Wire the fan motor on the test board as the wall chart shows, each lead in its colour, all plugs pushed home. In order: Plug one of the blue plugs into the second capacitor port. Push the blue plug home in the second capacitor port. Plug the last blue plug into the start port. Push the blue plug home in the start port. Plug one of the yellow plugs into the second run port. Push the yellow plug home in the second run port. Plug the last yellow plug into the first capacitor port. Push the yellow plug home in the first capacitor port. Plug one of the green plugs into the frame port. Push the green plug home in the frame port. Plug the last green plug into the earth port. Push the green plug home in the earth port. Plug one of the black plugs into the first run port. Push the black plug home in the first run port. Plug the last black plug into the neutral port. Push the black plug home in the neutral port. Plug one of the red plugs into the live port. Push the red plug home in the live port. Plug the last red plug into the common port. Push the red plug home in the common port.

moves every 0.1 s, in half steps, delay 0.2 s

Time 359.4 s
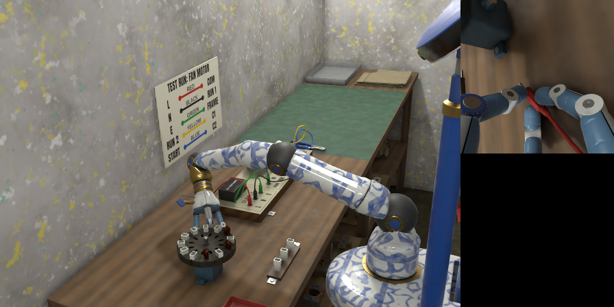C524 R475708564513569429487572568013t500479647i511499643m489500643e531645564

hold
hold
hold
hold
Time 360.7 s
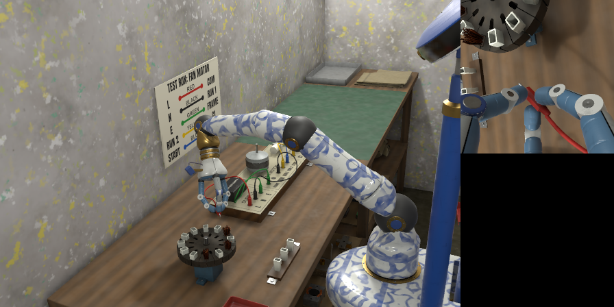C524 R485678569505587450464548580013t500479647i511500644m489500643e549614552

R594458577541478529500
R589474586540478528500
R587484594540478528500
R578490600541478529500
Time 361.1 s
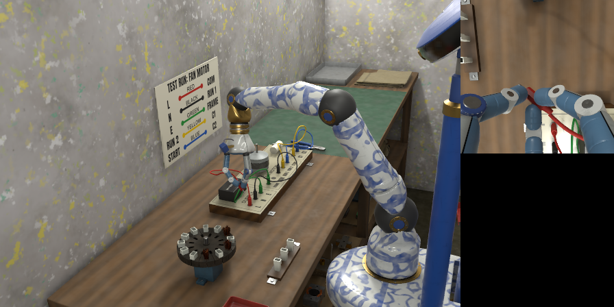C524 R504668584490597477445514582011t500479647i510500643m490501643e573598545

R570494606541478529500
R562498612541478529500
R555500616541478529500
R551504617541478529500
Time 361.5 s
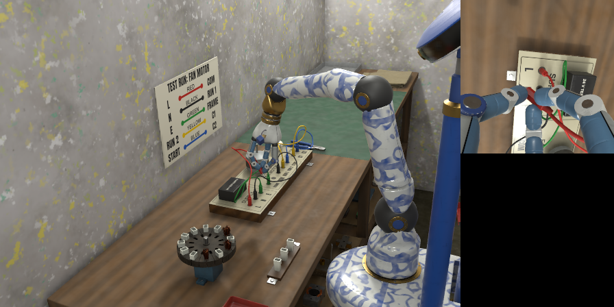C524 R519666606470595501434478572011t500479647i510500643m490501643e590593545

R547508617541478530500
R543518619540480532500
R537530615537482531500
R521558601528486522500e441524561
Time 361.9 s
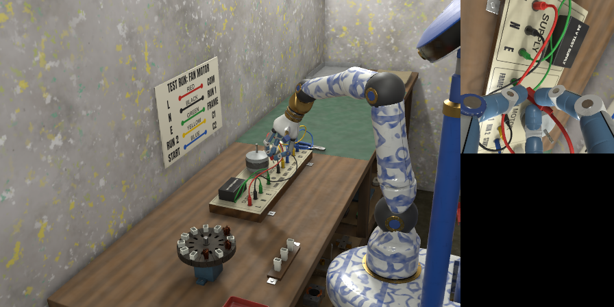C524 R528667630448583520432446550011t500479647i510500643m490501643e592594548

R503584576519492513500e432532567
R495588545
R498574519
R498556505
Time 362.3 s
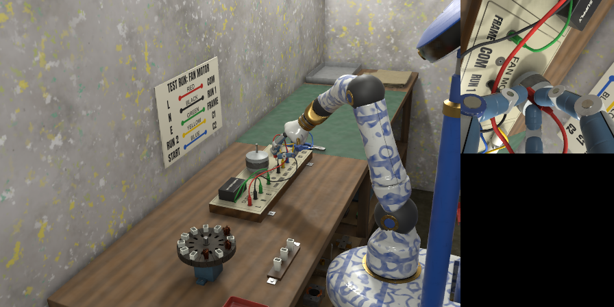C524 R531680649436572528437430534011t500479647i510500643m490501643e580599561

R499540503
R501520502501500502500
hold
hold
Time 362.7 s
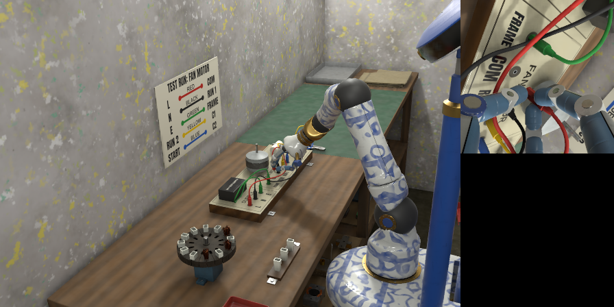C524 R531690650436571529437430533011t500479647i510500643m490501643e577602565

hold
R498504496501500502500
R497508493503500505500
R496510491503500507500
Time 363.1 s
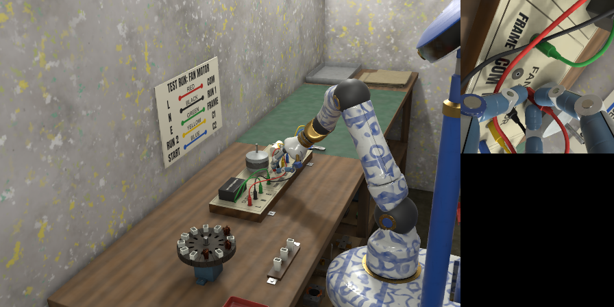C524 R531691650435570529438429533011t500479647i510500643m490501643e577602565

R498510490503500505500
R498510496502500504500
R496510502
R496508506
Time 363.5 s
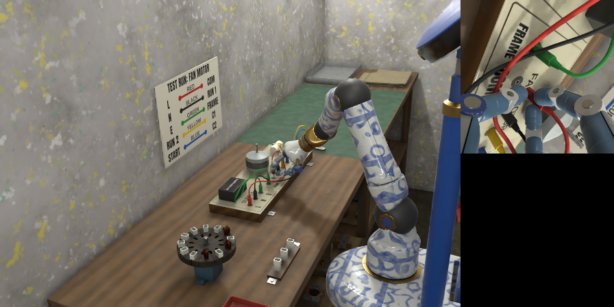C524 R530693648433567531441426532011t500479647i510500643m490501643e578602566

R496506506
R497506504
R500508500
R501508497
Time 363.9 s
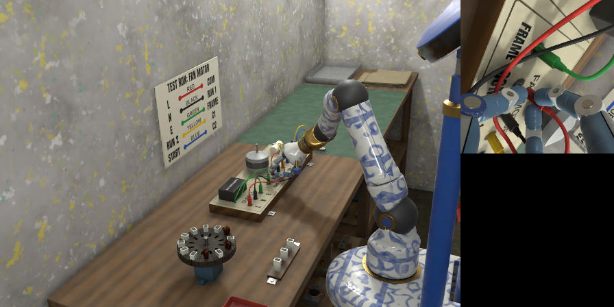C524 R529694649432567531441426532011t500479647i510500643m490501643e576603567

R503510496
hold
hold
hold
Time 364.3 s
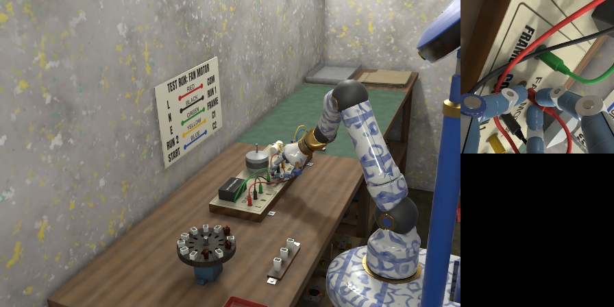C524 R530695649432567531441426531011t500479647i510501644m490503643e576603567

R502504499
R505504497
R505510497
R504514498
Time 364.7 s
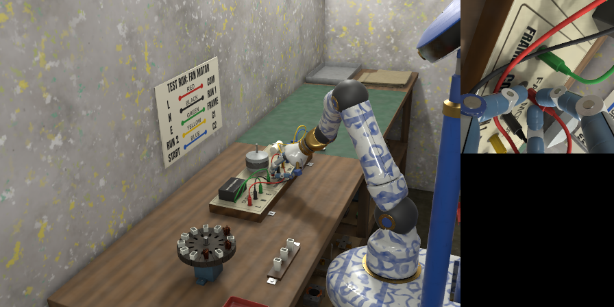C524 R530695649432567531441426531011t500479647i510501644m490503644e577603567

R502516499
R500516500
hold
hold
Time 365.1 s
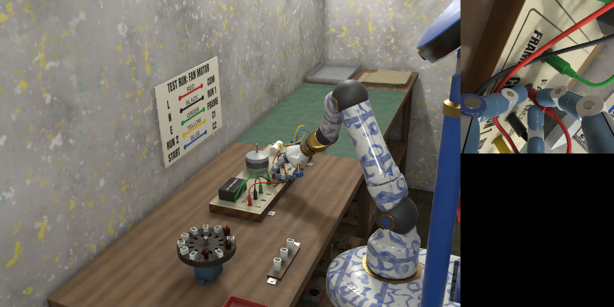C524 R531697649432567531441425531011t500481646i510503644m490504644e576603568

hold
R497504499495500494500t500495500i512510502m488508503
R497498499494500487500t500493501i515513503m484511504
R497496499492500484500t500492501i517514503m482511504
R497496499491500480500t500492502i508506502m487509502
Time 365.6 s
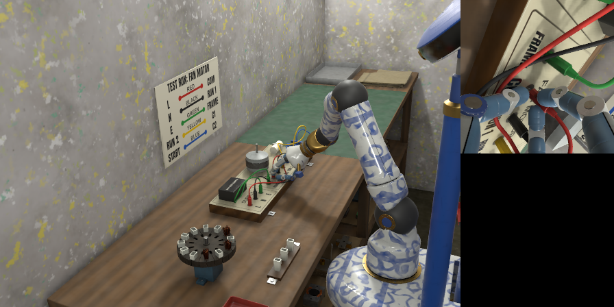C524 R531697648434569530439428533016t500481645i513506644m487507644e576603567

R498498501490500474500t500493501i500499500
R496496502488500470500t500497501i499498499m499501499
R497496504487500468500t500505498i492494496m511494496
R495496504486498467500t500515495i483490492m521488491
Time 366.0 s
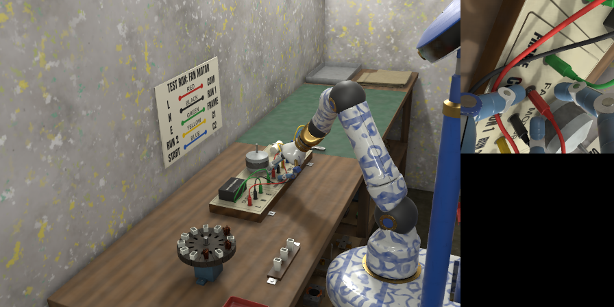C524 R531696648445580524429440537039t500475646i523514647m474515647e572604565

R493496503486498467500t500522490i475486486m528484485
R491494504486500467500i481489489m521488488
R489492505487500468500t500486505i511508506m488508506
R489492505487500468500t500479509i514512508m486512508
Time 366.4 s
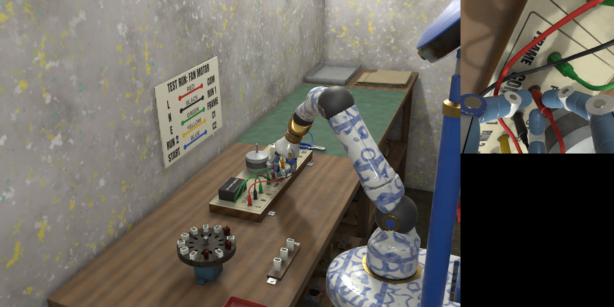C524 R530696649465592515417462541005t500493639i511503640m489504641e563609566

R493492503491500476500t500481508i515514508m484514508
R495498503494500483500t500494502i507506503m489510504
Ri499500499
Ri497497498m497503500
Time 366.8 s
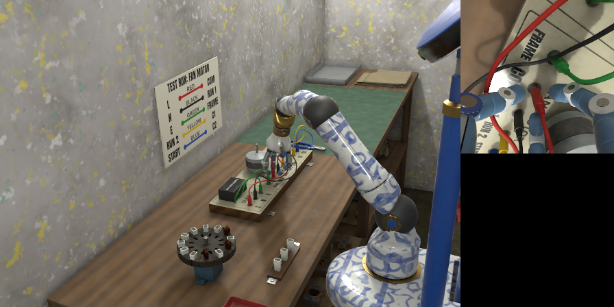C524 R529694649484598508412482544039t500474647i524515648m476514649e556615569

Rm499501499
Rm501500499
R500500500499500498500t500503500i497498500m505497499
R497500504497500493500t500508500i493496500m511493499e484516508
